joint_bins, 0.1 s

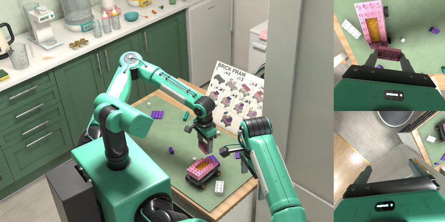R joints 134 65 -92 125 -52 108 -96, 363 -293 352, 0 0 -100, 30 96 0, 110. L joints 114 38 -114 115 104 -75 66, 510 148 127, 0 1 -100, 9 100 1, 62. Torso joints 644. Base. Camera -309 -966 1314, 41 70 -58, 83 -55 -8

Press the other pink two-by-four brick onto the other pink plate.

128 128 128 128 128 128 128 255 128 123 127 127 128 131 147 121 128 128 128 128
